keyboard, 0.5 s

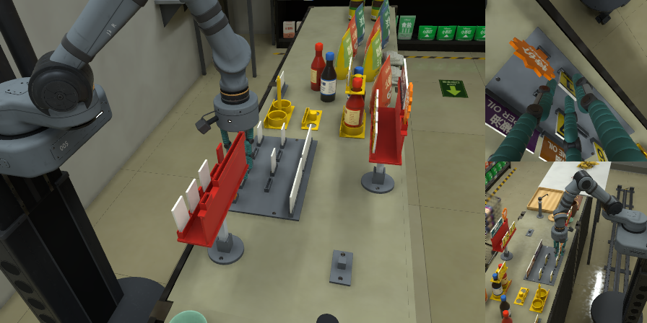R -53 592 762, -1 100 0, -96 -1 29, 32. Base. Camera 649, -5 60 80, 100 9 0

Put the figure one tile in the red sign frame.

> f1 x32
